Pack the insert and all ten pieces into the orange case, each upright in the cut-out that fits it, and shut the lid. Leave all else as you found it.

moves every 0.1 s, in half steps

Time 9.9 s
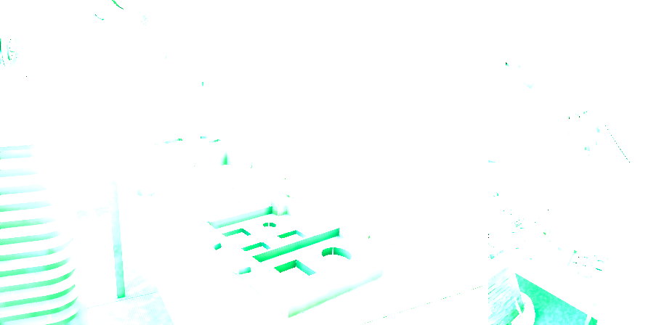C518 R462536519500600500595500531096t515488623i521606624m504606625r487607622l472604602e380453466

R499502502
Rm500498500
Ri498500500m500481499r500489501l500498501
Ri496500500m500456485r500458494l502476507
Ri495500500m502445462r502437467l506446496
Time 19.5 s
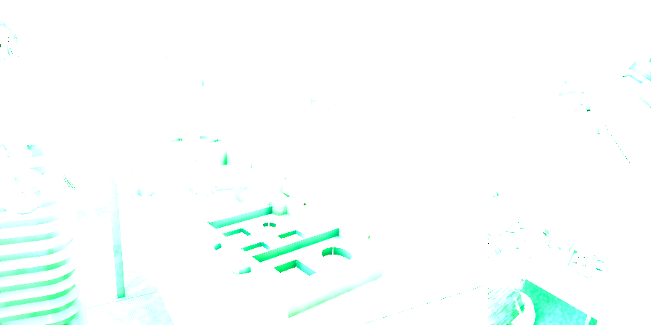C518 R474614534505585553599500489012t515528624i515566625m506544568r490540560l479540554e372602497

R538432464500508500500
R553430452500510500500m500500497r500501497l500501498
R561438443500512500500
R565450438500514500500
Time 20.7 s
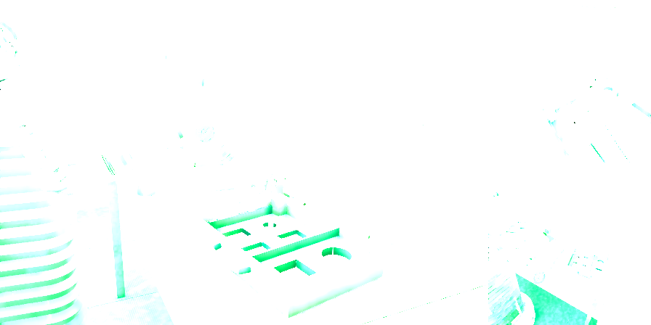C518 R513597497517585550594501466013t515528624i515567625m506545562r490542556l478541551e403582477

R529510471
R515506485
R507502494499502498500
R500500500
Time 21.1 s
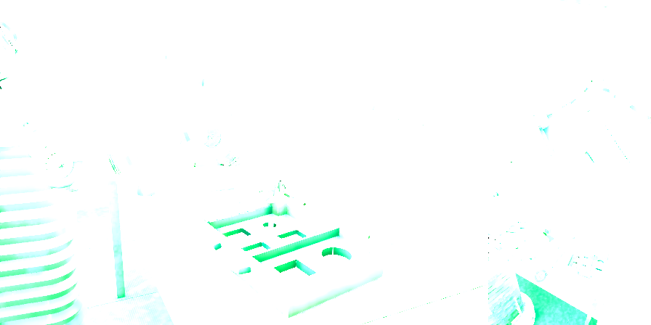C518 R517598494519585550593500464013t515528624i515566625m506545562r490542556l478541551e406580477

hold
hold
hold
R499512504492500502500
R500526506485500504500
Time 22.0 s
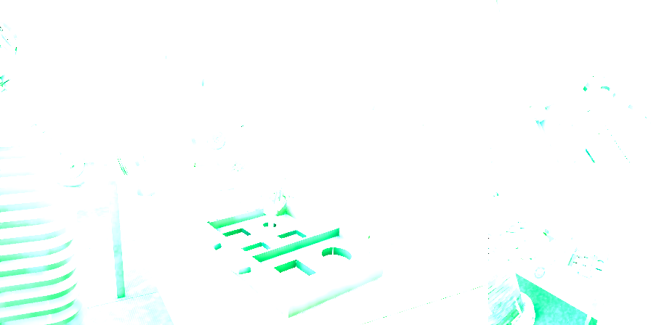C518 R517608494513593535593500464013t515528624i515566625m506545562r490542556l478541551e408582486

R499526502487500504500
R499522502492500502500
R498520501
R499520502t503517495r500501500
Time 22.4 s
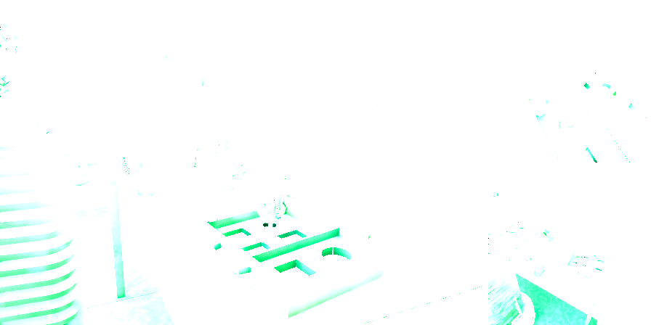C518 R517612494511595528593500464013t515528624i515566625m506545562r490542556l478541551e409583490

R499514504
R500506508
R499502502513500494500
R496506495524500489500
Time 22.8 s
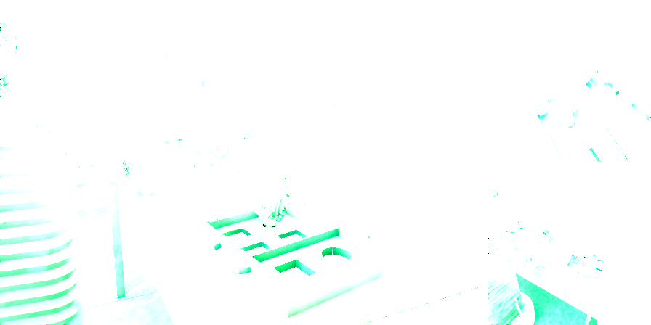C518 R517614495512594531593500464013t515528624i515566625m506545562r490543556l478541551e408583490

R492510488532500487500
R493508490532500489500
R494508493521500492500
R498510499509500495500
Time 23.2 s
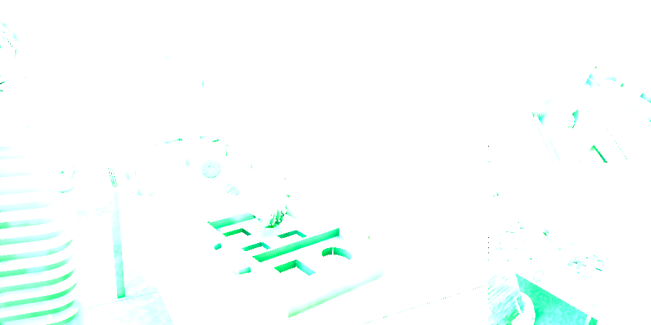C518 R516616494519585549593500464013t516528624i515566625m506545562r490543556l478541551e403584481

R498508501
hold
hold
hold
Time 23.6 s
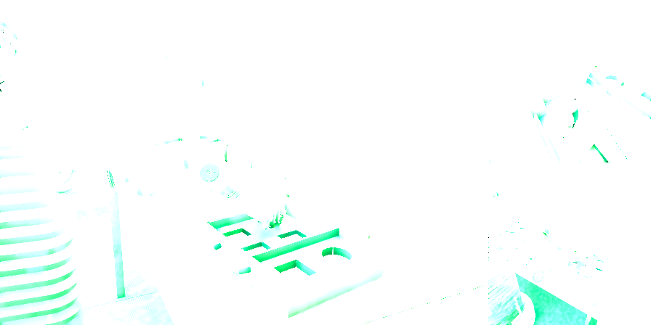C518 R516616494520585549593499464013t516528624i515566625m506545562r490543556l478541551e403584481

R499502502t501509498i501492498
R499500502t499500500i500499500
R499498502t500498500i500502500
R499494502t500496500i500504500
R496476501498500501500t500489500i500510500m500499503r500499502l500499501
R489458499494498502500t499482500i500519500m500499506r500498504l500499504
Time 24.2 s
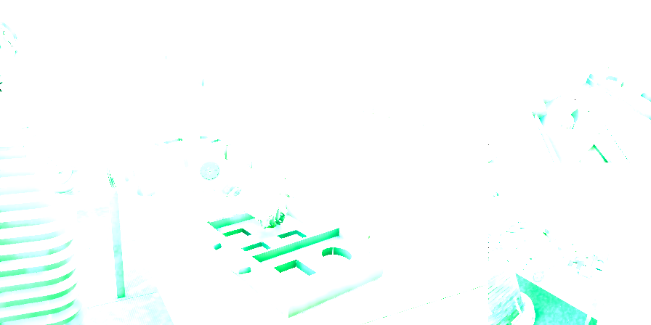C518 R516616494520585549593499464018t516524624i515570625m506545563r490543556l478541551e403584481

R467444495485496504500i500514500r500499503l500499503
R443444489474492510500m500500506r500499506l501499505
R425452484466490512500m500500505l500500503
R416466484462488513500m500499505r500499505l500500503
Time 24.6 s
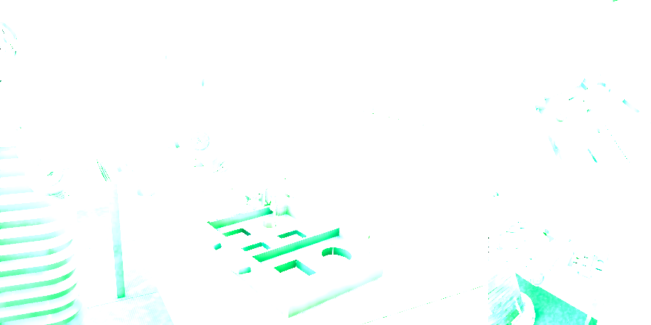C518 R507604491513592536595499468042t515508624i515586625m506544571r490541563l478540557e399584475

R412478483462488513500r500500502l500500502
R412484483462488513500r500500502
R410490482462488511500m500500501
R410496484462488511500
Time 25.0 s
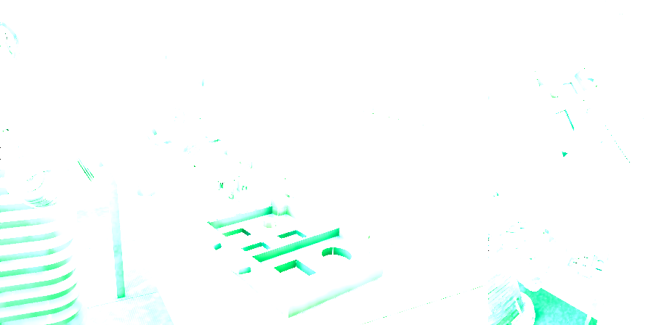C518 R489600487504599511597499476043t515507624i515586625m506543574r490540566l478540559e391586469

R408500485462488511500l501499501
R410502484461488509500
R412508483461488509500
R410512484461488509500
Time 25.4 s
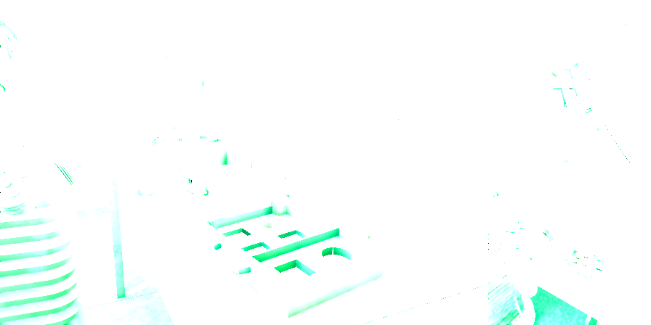C518 R471600482499599485599499484043t515507624i515586625m506543574r490540566l479539560e381589466

R408514485460488507500
R410514484462488505500
R416516484464490504500
R425516486468490505500
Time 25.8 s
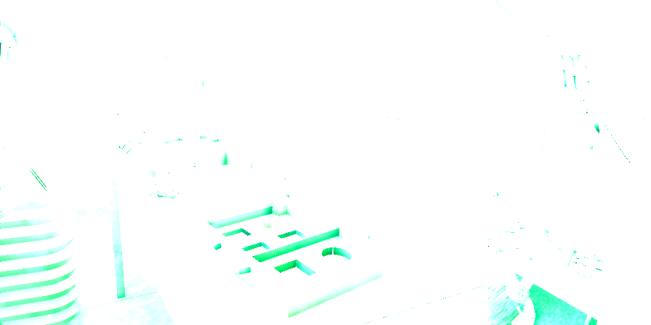C518 R453603477498591459600499492043t515507624i515586625m506543574r490540566l479539560e366594469

R438514488474492503500
R454512492482496503500
R474508497490498503500
R489504499
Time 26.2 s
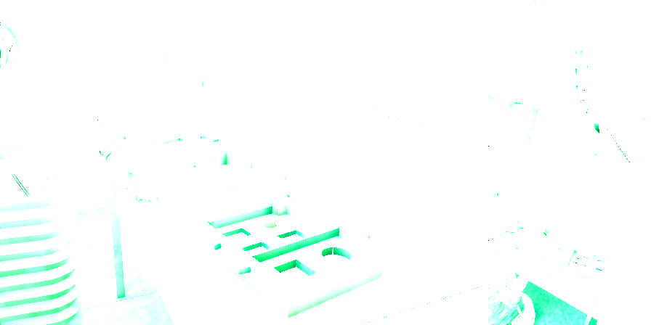C518 R444604475498585448600500496043t515507624i515586625m506543574r490540566l479539560e355597472

R498502501498500501500
R501502502
hold
hold
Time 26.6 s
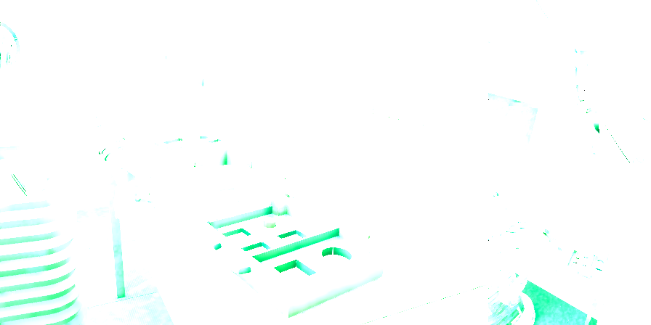C518 R443604475498585447600500496043t515507624i515586625m506543574r490540566l479539560e355597473

hold
hold
R501502502
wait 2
R501502502 B499501504
B497504514
B494508529
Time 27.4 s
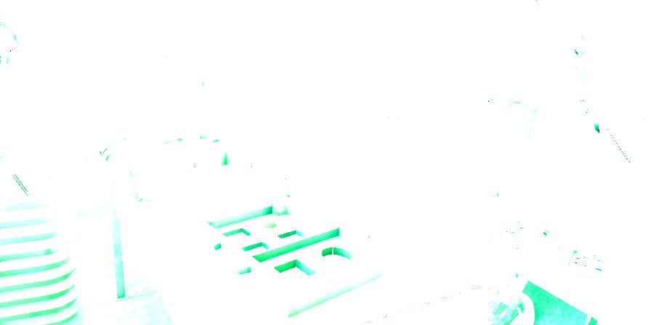C518 R444605477498585447600501498043t515507624i515586625m506543574r490540566l479539560e355597473

B490512544
B487515557
B485518567
B484519572
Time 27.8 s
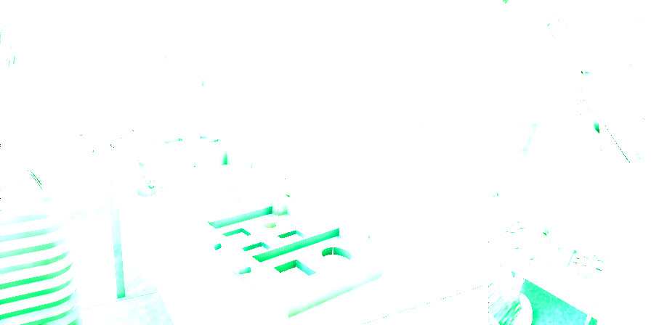C518 R447605494505585447599500510043t515507624i515586625m506543574r490540566l479539560e360597481

B483520575
B484519572
B485517567
B487515559
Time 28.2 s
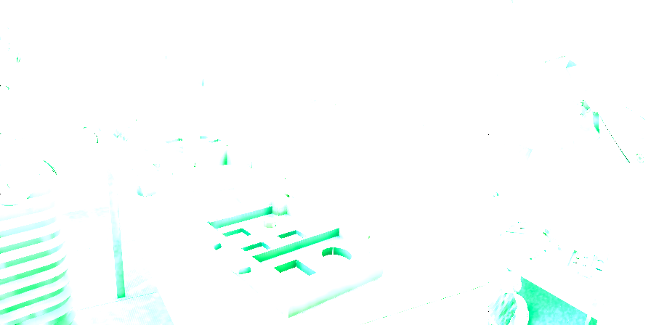C518 R446604524516585449595500531043t515507624i515586625m506543574r490540566l479539560e365597492

B490512547
B493509533
B496505518
B498503509
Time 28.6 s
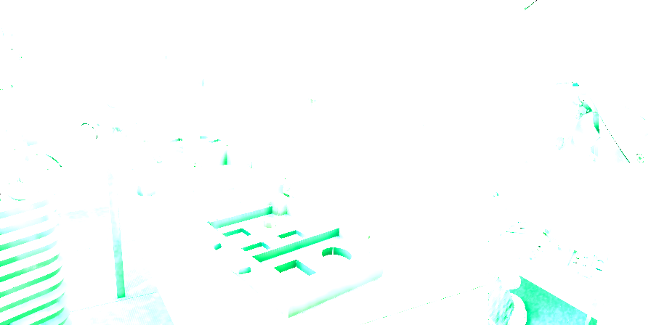C518 R443604541523584452590500543043t515507624i515586625m506543574r490540566l479539560e366597498

B499505514
B498510530
B497515545
B496520558
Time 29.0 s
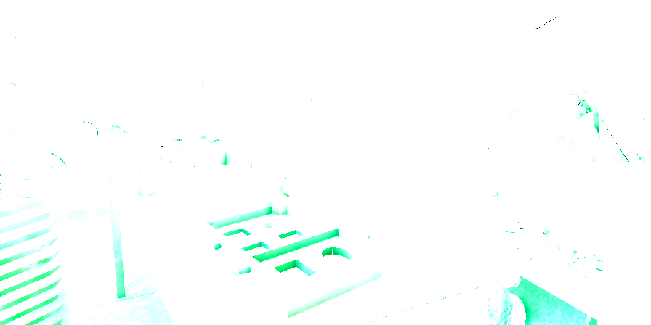C518 R442605550525585453587501549043t515507624i515586625m506543574r490540566l479539560e367597504

B495523567
B495525572
B495525575
B495524572
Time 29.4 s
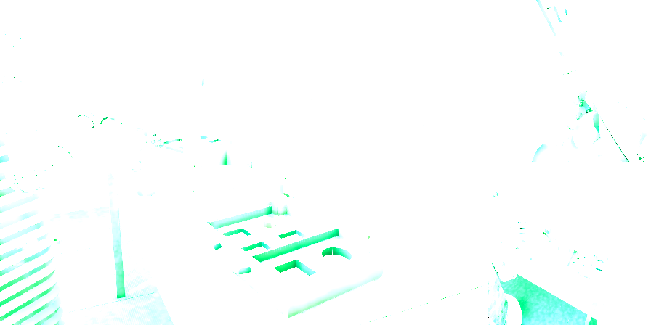C518 R430604584535585460574500567043t515507624i515586625m506543574r490540566l479539560e366598522

B495523568
B495520559
B496515547
B497510533
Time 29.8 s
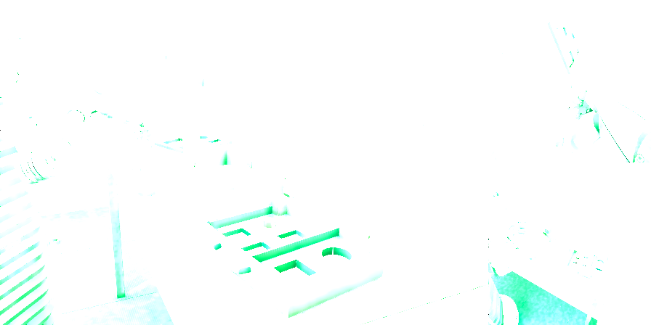C518 R415604608542584467562501579043t515507624i515586625m506543574r490540566l479539560e366597535

B499505517
hold
hold
hold
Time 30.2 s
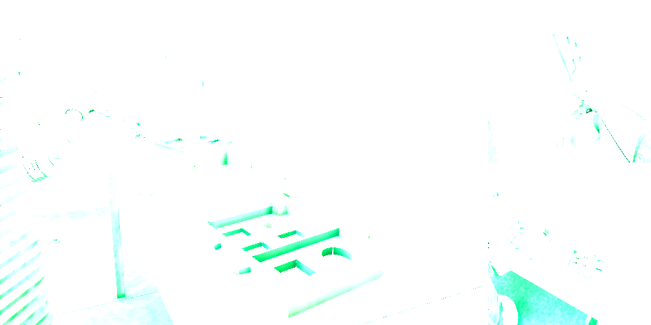C518 R413605612543585468559501581043t515507624i515586625m506543574r490540566l479539560e366597537

hold
hold
R516502514
R535502528
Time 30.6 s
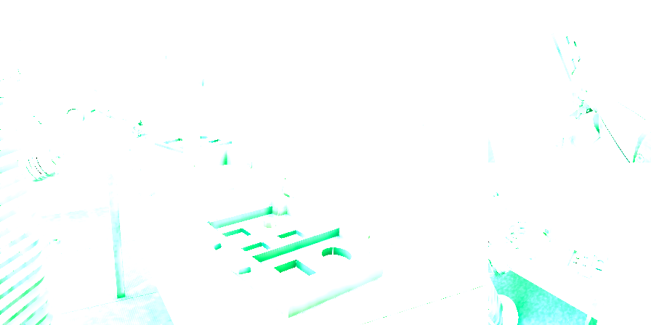C518 R415605613543585468559500581043t515507624i515586625m506543574r490540566l479539560e367597537

R554502543
R562500551
R562500549
R554500543502500499500
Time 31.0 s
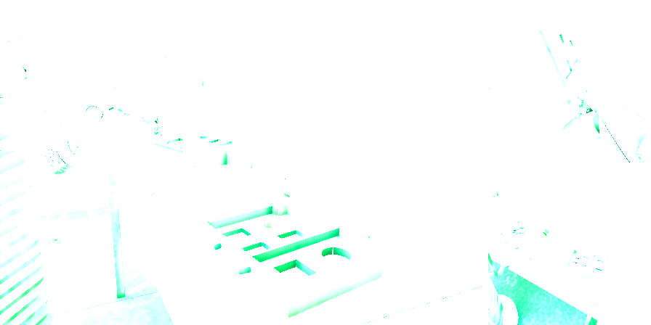C518 R426605621542585468559501580043t515507624i515586625m506543574r490540566l479539560e377593545

R541502534
R527502523
R514502513
R505500505
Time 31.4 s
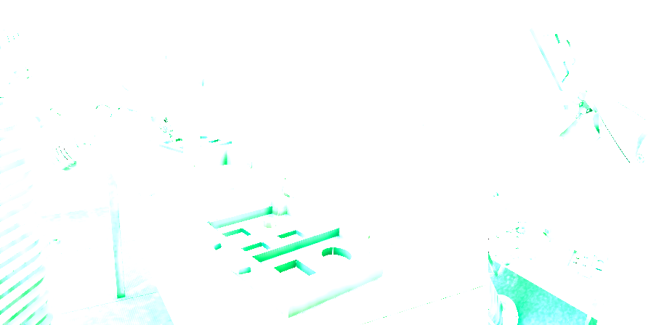C518 R433605626542585468559500580043t515507624i515586625m506543574r490540566l479539560e381592550

R501500502
hold
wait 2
R507524494
R513548488
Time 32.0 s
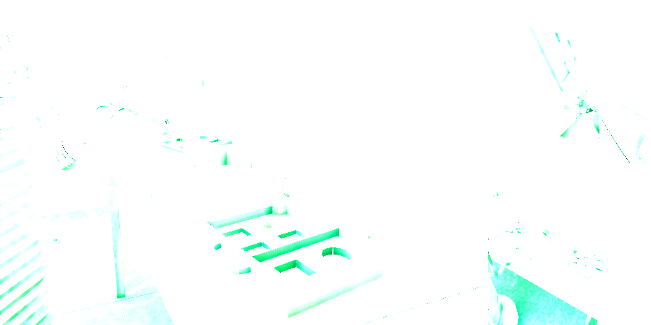C518 R434607626543585469559500580043t515507624i515586625m506543574r490540566l479539560e381592549

R518560484
R515556487
R512546490500498500500
R507534494
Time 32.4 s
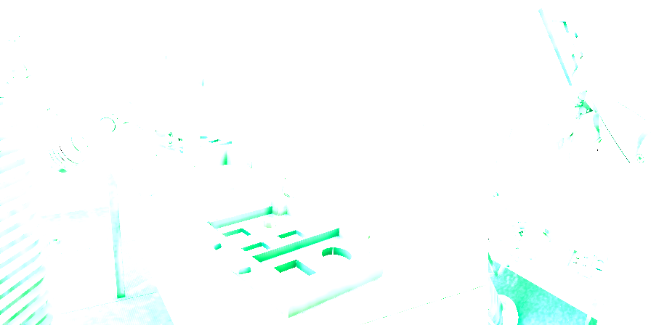C518 R438618623543585469559500581043t515507624i515586625m506543574r490540566l479539560e381591544

R503518497
hold
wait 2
R498502501
Rt500512500i500487500
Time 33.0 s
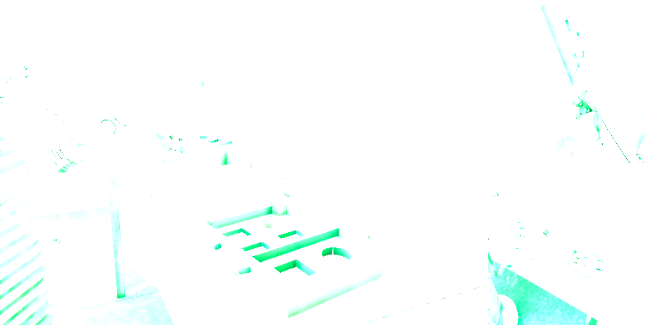C518 R438619623543585469559500581042t515507624i515586625m506543574r490540566l479539560e381591543

hold
Rt500511500i500488500
Rt500501500i500499500
Rt500503499i501494499m500500499r500500499l500500499
Rt501510499i502487498m500500497r500500497l500500497
